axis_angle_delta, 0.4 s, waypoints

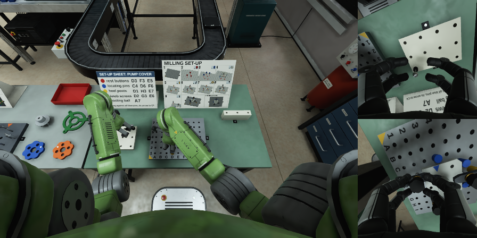R 373 35 90, 0 -1 -100, 96 -27 0, 24, tips 19 -20 146, 18 20 146, -18 20 147, -18 -20 147. L 427 301 119, 0 0 -100, 34 94 0, 34, tips 19 25 131, 18 -25 130, -18 -26 131, -18 25 131. Base. Head 0 60. Camera 99 1 817, 50 0 -87, 0 -100 0

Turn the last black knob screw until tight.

right position: 0.0 0.0 0.0; rotation: 0.13 0.31 -0.94 0.2; gripper: 1.6; thumb: 0.0 0.4 0.0; index: 0.0 -0.4 0.0; middle: 0.0 -0.5 0.0; ring: 0.0 0.6 0.0
left position: 0.0 -0.1 0.0; rotation: -0.77 -0.63 0.11 0.2; gripper: 3.4; thumb: 0.0 0.0 0.0; index: 0.0 0.0 0.0; middle: 0.0 0.0 0.0; ring: 0.0 0.0 0.0
base: 0.0 0.0 0.0
head: 0.0 -0.1
